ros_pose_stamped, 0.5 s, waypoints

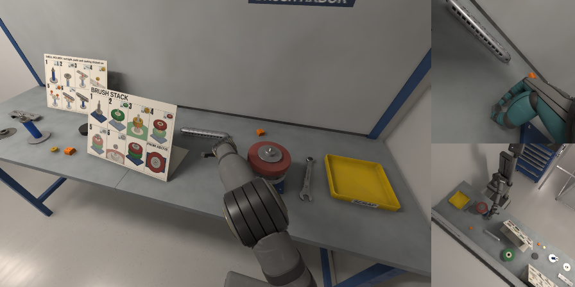R 552 274 12, 0 0 -100, 100 -9 0, 7, tips 13 24 104, 13 51 105, 6 38 53. Base. Head 16 43. Camera 19 182 625, 71 20 -68, 27 -96 0
pose: {position: {x: 0.5520, y: 0.2742, z: 0.0122}, orientation: {x: 0.737, y: 0.676, z: 0.002, w: 0.001}}
gripper: {position: 0.0073}
thumb: {thumb_x: 0.0127, thumb_y: 0.0243, thumb_z: 0.1038}
index: {index_x: 0.0130, index_y: 0.0507, index_z: 0.1052}
middle: {middle_x: 0.0057, middle_y: 0.0377, middle_z: 0.0529}
base: {forward: 0.0000, left: 0.0000, turn_left: 0.000}
head: {pan: 0.272, tilt: 0.747}

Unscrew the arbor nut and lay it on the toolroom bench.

pose: {position: {x: 0.5517, y: 0.2745, z: 0.0122}, orientation: {x: 0.727, y: 0.687, z: -0.001, w: 0.000}}
gripper: {position: 0.0117}
thumb: {thumb_x: 0.0124, thumb_y: 0.0210, thumb_z: 0.1041}
index: {index_x: 0.0130, index_y: 0.0541, index_z: 0.1051}
base: {forward: 0.0001, left: 0.0001, turn_left: 0.000}
head: {pan: 0.269, tilt: 0.747}
